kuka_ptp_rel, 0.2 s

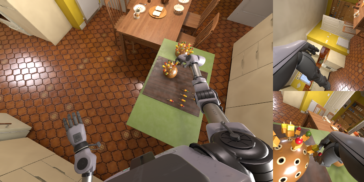R joints 25 36 55 52 -47 -29, 568 -581 84, 10 1 -100, 100 1 10, 0, tips 13 36 123, 21 58 125, 5 45 63, -12 43 56, -28 40 51. L joints -49 23 130 -83 -24 71, 332 313 260, 68 42 -61, -73 29 -62, 96, tips 15 12 123, 26 -105 124, 5 -106 125, -16 -106 122, -40 -102 103. Torso joints 636. Base. Camera 209 -19 841, 29 -11 -95, -35 -94 0

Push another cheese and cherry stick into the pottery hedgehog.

R: PTP_REL {A1 -0.15, A2 -0.09, A3 0.14, A4 -0.09, A5 0.07, A6 0.13}
R: GRIP(0.0)
R: SET_thumb({thumb_x 1.3, thumb_y -0.4, thumb_z -0.7})
L: PTP_REL {A1 -0.11, A2 0.36, A3 0.02, A4 0.01, A5 -0.26, A6 0.23}
